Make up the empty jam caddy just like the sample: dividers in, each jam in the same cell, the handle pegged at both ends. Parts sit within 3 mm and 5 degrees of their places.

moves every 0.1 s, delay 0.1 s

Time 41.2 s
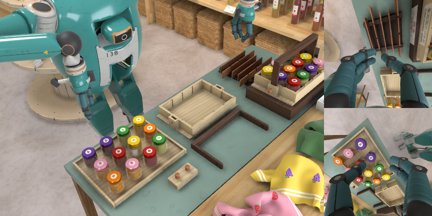C541 R422677465500600500480500598054t500464645i512535646m488535646e348613460 L564682567493599510548512413007t500513643i512489645m488489645e546619633

L513515522502485500500t500506503i500495502m500495502
L511517520501487500500t500503502i500496502m500496502
L507522513501491500500
L503526506
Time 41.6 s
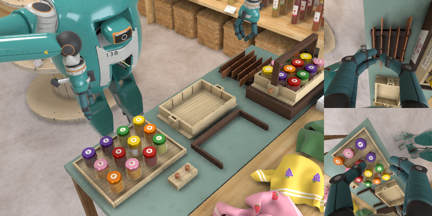C541 R422677465500600500480500598054t500464645i512535646m488535646e348614460 L569689576491599510566514426008t500513645i512488646m488488646e544619638

L501524501500499500500
L500519500
L500510500
L500503500
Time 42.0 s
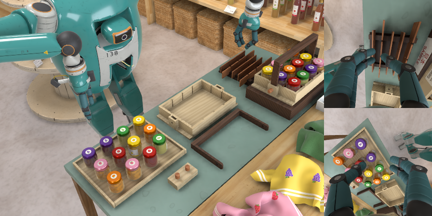C541 R422677465500600500480500598054t500464645i512535646m488535646e348614460 L570699578490599510568514428012t500515646i512486647m488486647e545622638

hold
hold
L501509499
L501518499
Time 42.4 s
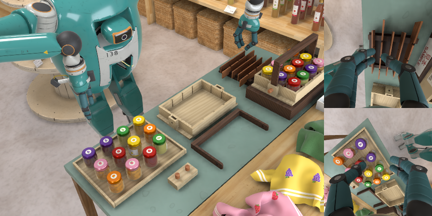C541 R422677465500600500480500598054t500464645i512535646m488535646e348613460 L570700578490599510568514428012t500515646i512486647m488486647e545623638

L502525500
L502527499
L501523499
L500516500
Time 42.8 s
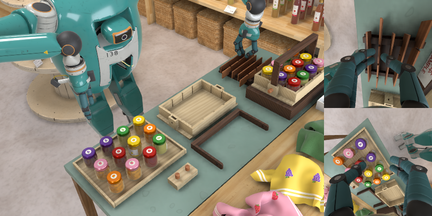C541 R422677465500600500480500598054t500464645i512535646m488535646e348614460 L571711577490599510568514428012t500515646i512486647m488486647e546627636

L500508501
hold
hold
Lt500495500i500504500m500504500
Li500505500m500505500
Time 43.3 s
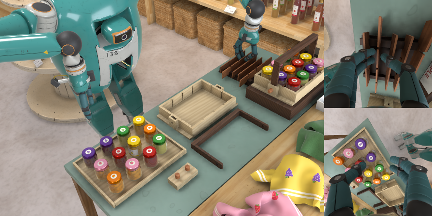C541 R422677465500600500480500598054t500464645i512535646m488535646e348613460 L571714577490599510568514428012t500515646i512486647m488486647e546629635

Lt500495500i500505500m500505500
Lt500495500i500505500m500505500
L500499500t500495500i500505500m500505500
L500492500t500499499i500501499m500501499
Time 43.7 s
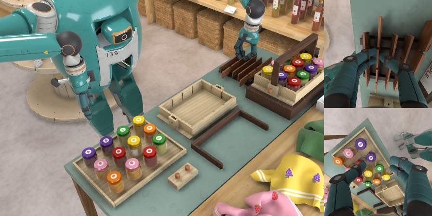C541 R422677465500600500480500598054t500464645i512535646m488535646e348613460 L571714577490599510568514428002t500510646i512491647m488491647e546629635

L499483499t500489494i500508496m500508496
L497475494t500480488i500515492m500515492
L492472488t500474483i500520489m500520489
L484475475500501500500t500475485i500520490
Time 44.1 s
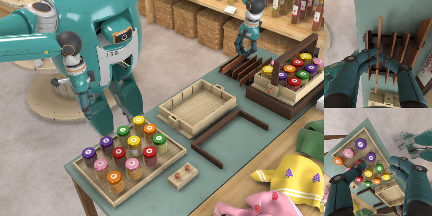C541 R422677465500600500480500598054t500464645i512535646m488535646e348614460 L570707576490599510568514428000t500508645i512492646m488492646e546626636

L476483464e505498478
L472490457
L471495455500501501500
L471500455499501501500
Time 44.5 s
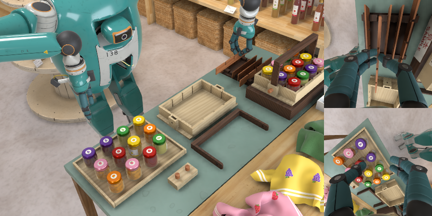C541 R422676465500600500480500598054t500464645i512535646m488535646e348613460 L561699562491599510568514428000t500507644i512492646m488492646e548625627

L471500455
L471499455
L470500455499501501500
L470500455
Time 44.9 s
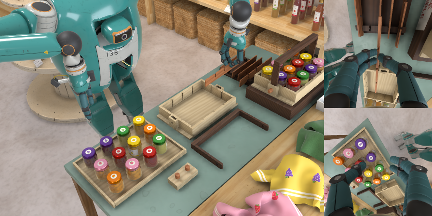C541 R422677465500600500480500598054t500464645i512535646m488535646e348613460 L549699542490599509567514427000t500507644i512492646m488492646e550630611

L471500455
L471501456
L472503457499501501500e488504456
L475504461
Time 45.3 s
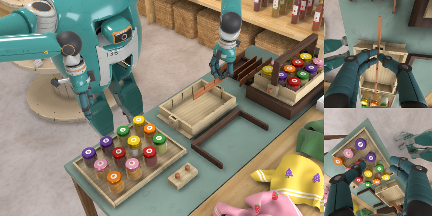C541 R422677465500600500480500598054t500464645i512535646m488535646e348613460 L536699522489599509566514426000t500507644i512492646m488492646e547634592

L479504467
L484505476
L489504484
L495502492
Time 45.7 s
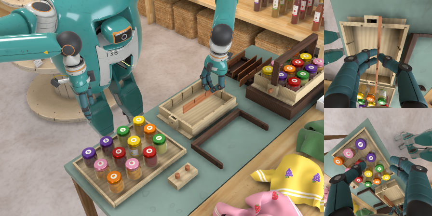C541 R422677465500600500480500598054t500464645i512535646m488535646e348613460 L527701508488599508565514426000t500507644i512492646m488492646e542636577

hold
L500500500
hold
hold
L498501500498500500500
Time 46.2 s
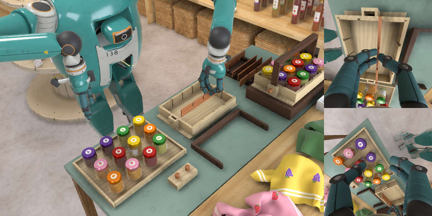C541 R422677465500600500480500598054t500464645i512535646m488535646e348613460 L525701506488599508565514426000t500507644i512492646m488492646e541636575

L497502501497500499500
L498503501
L500505500
L501506500
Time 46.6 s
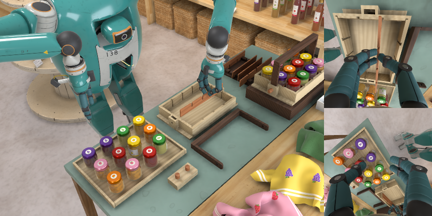C541 R422677465500600500480500598054t500464645i512535646m488535646e348613460 L525702506489599505566511425000t500507644i512492646m488492646e542636576

L501505500
L501503501
L501502501
L501501501500500499500
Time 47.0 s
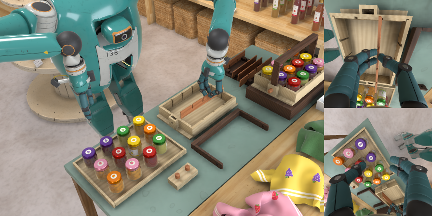C541 R422677465500600500480500598054t500464645i512535646m488535646e348613460 L525704506489599505566511425000t500507644i512492646m488492646e542637576

L500502500501500498500
L499503500
L499504499501500498500
L500506499501500499500
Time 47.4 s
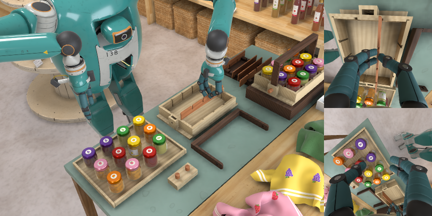C541 R422677465500600500480500598054t500464645i512535646m488535646e348613460 L525705506491599506566511425000t500507644i512492646m488492646e541638576

L500508499
L499509500
L500509500
L500509500t500477487i500520490m500520490
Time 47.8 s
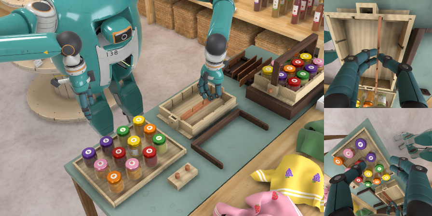C541 R422677465500600500480500598054t500464645i512535646m488535646e348613460 L525708506492599507566511426000t500507644i512492646m488492646e541639575

L500510500
L500510500
L500508500
L500504500
